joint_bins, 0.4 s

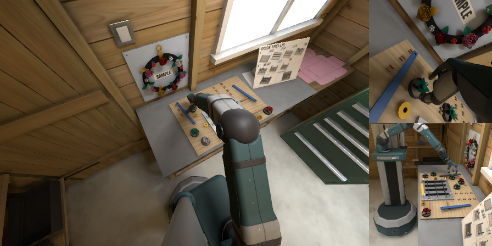R joints -73 54 82 5 -18, 254 657 866, 19 -1 -98, 5 100 0, 28, tips 15 17 124, 15 76 125, 6 44 74. Torso joints 654. Base. Head 63 63. Camera -32 229 1585, 21 41 -89, 89 -45 0

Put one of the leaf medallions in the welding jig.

128 137 125 123 131 73 128 128 128 128 128 128 128 128 128 128 128 128 128 128 128
